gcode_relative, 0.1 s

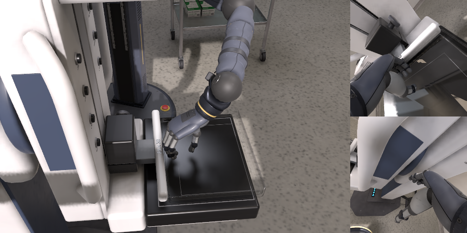R 434 71 312, 0 0 -100, 100 0 0, 96, tips 15 -12 123, 21 106 124, 4 106 125, -13 107 122, -28 104 102. L 549 443 26, 14 5 -99, -35 93 0, 31, tips 15 -22 124, 21 -71 126, 4 -66 124, -13 -71 122, -28 -74 109. Camera 1145 589 723, -70 -20 -68, -27 96 0

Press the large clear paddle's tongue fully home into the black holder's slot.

T1 G91 G1 X0.2 Y-0.7 Z0.0
T2 G91 G1 X2.8 Y-8.0 Z0.3 A0.0 B0.0 C0.0 S33.9
